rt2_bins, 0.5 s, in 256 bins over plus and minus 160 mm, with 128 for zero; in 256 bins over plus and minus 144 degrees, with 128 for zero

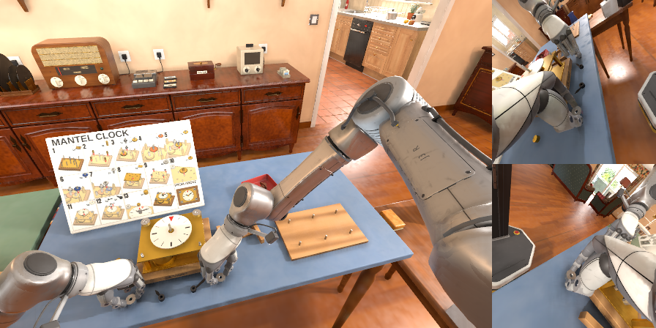R 465 -49 17, -1 3 -100, -34 94 3, 9, tips 15 31 134, 17 66 136, 7 47 79, -11 44 70. L 474 170 17, 1 -3 -100, -34 94 -3, 9, tips 15 -31 134, 17 -66 136, 7 -47 79, -11 -43 71. Base. Camera 139 -24 637, 76 -23 -61, -28 -96 0

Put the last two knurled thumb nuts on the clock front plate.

0 128 128 144 128 128 128 255 129 133 126 129 124 126 128 128 125 128 128 125 128 128 143 128 128 128 255 129 123 126 129 131 126 128 128 125 128 128 125 128 128 128
